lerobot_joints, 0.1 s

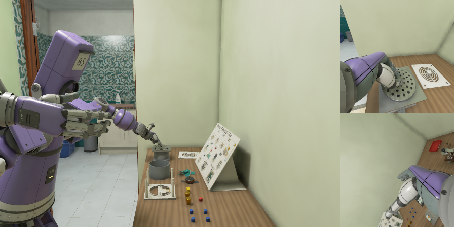R joints 46 66 36 113 98 -77 103, 427 -343 1379, 43 90 2, 84 -40 -36, 96, tips 15 -12 123, 21 106 124, 4 106 125, -13 107 122. L joints 84 105 -99 80 32 -29 147, 301 790 958, 60 19 -78, 26 -97 -3, 2, tips 16 -34 124, 16 -58 126, 6 -45 63, -10 -43 56. Torso joints 464. Base. Camera 716 -848 1455, -20 97 -16, 98 20 -1
{"right_j1.pos": 46.3, "right_j2.pos": 65.8, "right_j3.pos": 36.2, "right_j4.pos": 112.8, "right_j5.pos": 98.2, "right_j6.pos": -76.5, "right_j7.pos": 102.7, "right_grip.pos": 100, "right_thumb_x.pos": 14.9, "right_thumb_y.pos": -12.0, "right_thumb_z.pos": 123.1, "right_index_x.pos": 21.1, "right_index_y.pos": 105.6, "right_index_z.pos": 124.2, "right_middle_x.pos": 3.9, "right_middle_y.pos": 106.3, "right_middle_z.pos": 125.3, "right_ring_x.pos": -12.5, "right_ring_y.pos": 106.7, "right_ring_z.pos": 121.6, "left_j1.pos": 83.6, "left_j2.pos": 104.9, "left_j3.pos": -99.2, "left_j4.pos": 79.7, "left_j5.pos": 31.5, "left_j6.pos": -28.7, "left_j7.pos": 147.3, "left_grip.pos": 2, "left_thumb_x.pos": 15.9, "left_thumb_y.pos": -34.0, "left_thumb_z.pos": 124.4, "left_index_x.pos": 15.8, "left_index_y.pos": -57.7, "left_index_z.pos": 125.8, "left_middle_x.pos": 6.3, "left_middle_y.pos": -45.0, "left_middle_z.pos": 62.5, "left_ring_x.pos": -10.0, "left_ring_y.pos": -43.0, "left_ring_z.pos": 55.8, "t1.pos": 464.2, "forward.pos": 0.0, "left.pos": 0.0, "turn_left.pos": 0.0}

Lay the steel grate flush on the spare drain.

{"right_j1.pos": 46.3, "right_j2.pos": 65.8, "right_j3.pos": 36.2, "right_j4.pos": 112.8, "right_j5.pos": 98.2, "right_j6.pos": -76.6, "right_j7.pos": 102.6, "right_grip.pos": 100, "right_thumb_x.pos": 14.9, "right_thumb_y.pos": -12.0, "right_thumb_z.pos": 123.1, "right_index_x.pos": 21.1, "right_index_y.pos": 105.6, "right_index_z.pos": 124.3, "right_middle_x.pos": 3.9, "right_middle_y.pos": 106.3, "right_middle_z.pos": 125.3, "right_ring_x.pos": -12.6, "right_ring_y.pos": 106.7, "right_ring_z.pos": 121.6, "left_j1.pos": 83.8, "left_j2.pos": 104.3, "left_j3.pos": -100.1, "left_j4.pos": 79.3, "left_j5.pos": 30.5, "left_j6.pos": -28.6, "left_j7.pos": 148.6, "left_grip.pos": 0, "left_thumb_x.pos": 17.2, "left_thumb_y.pos": -45.8, "left_thumb_z.pos": 120.9, "left_index_x.pos": 17.7, "left_index_y.pos": -46.1, "left_index_z.pos": 121.8, "left_middle_x.pos": 6.3, "left_middle_y.pos": -45.0, "left_middle_z.pos": 62.4, "left_ring_x.pos": -10.0, "left_ring_y.pos": -42.6, "left_ring_z.pos": 55.7, "t1.pos": 464.2, "forward.pos": 0.0, "left.pos": 0.2, "turn_left.pos": 0.0}
